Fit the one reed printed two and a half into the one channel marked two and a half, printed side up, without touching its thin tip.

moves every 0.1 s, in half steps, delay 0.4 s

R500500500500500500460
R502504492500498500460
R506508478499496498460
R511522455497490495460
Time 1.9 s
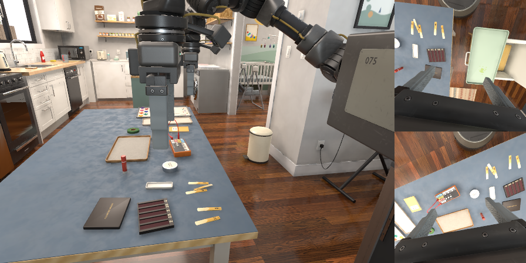C521 R493536449500600500504500400110e548457479 L487531335500600500503500400110e545457308

R517538431498484492460
R519556419497482490460
R521568418497480490473
R521574422497480490500e464536456 L500500500
R520580425497478490500
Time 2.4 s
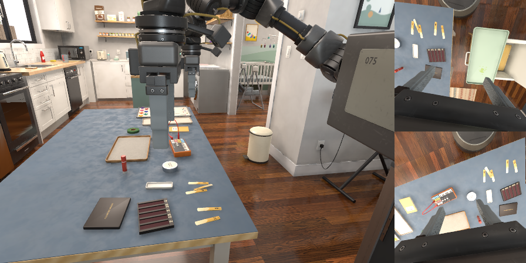C521 R495540441503600499510499401057e545459475 L487531336500600500503500400110e544457308

R518584430497478490500
R516586434497478490500
R516590438499480489500
R515592444499480489500
R515596448499480489500e472562438
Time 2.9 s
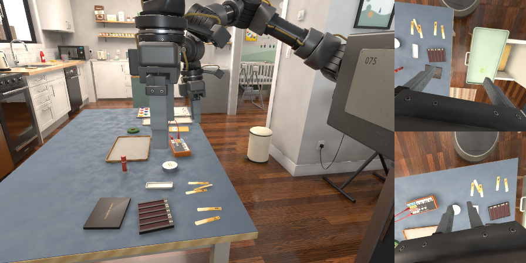C521 R500560421512599498528495404030e535470463 L487531335500600500503500400110e544457308

R513594454499480489500
R511586462500482491500
R510574472500486496500
R506556483499492498500
R503536489e494538494
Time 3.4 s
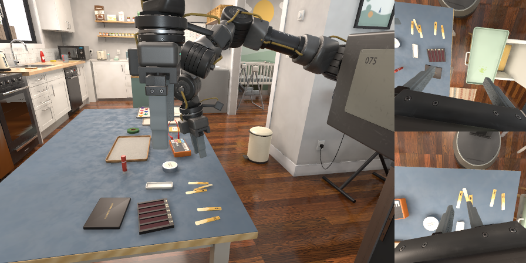C521 R504581408521598500542491410030e528483451 L487531335500600500503500400110e544457308

R502518495e497526495
R502508499500500500500e498512501
hold
hold
R500498500
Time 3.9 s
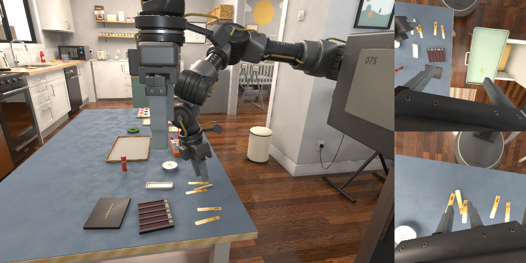C521 R505596403525597502550489414030e525497442 L487531335500600500503500400110e544457308

hold
R500498500500500500492
R502504499
R503510496499500503500
R503520496497502504500
R501526497498502505500
